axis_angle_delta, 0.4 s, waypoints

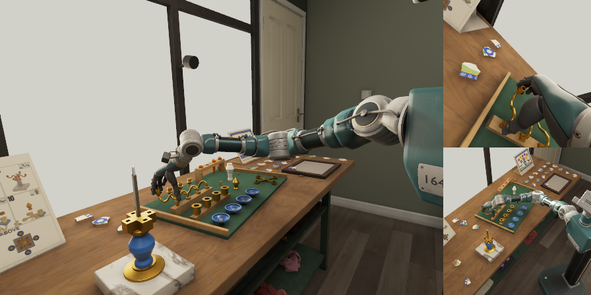R 526 -606 78, 3 -5 -100, 66 -75 6, 96, tips 15 -9 124, 22 102 125, 3 104 125, -13 96 121, -28 97 106. Base. Camera 609 242 399, -33 -93 -19, -94 34 -4

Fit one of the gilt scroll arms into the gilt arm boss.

position: 0.0 0.0 0.8; rotation: 0.83 -0.53 0.20 0.1; gripper: 8.2; thumb: 0.1 1.9 0.3; index: -0.3 -1.1 0.2; middle: 0.1 -0.8 0.1; ring: 0.0 0.0 0.0; little: 0.0 0.0 0.0
base: 0.0 0.0 0.0
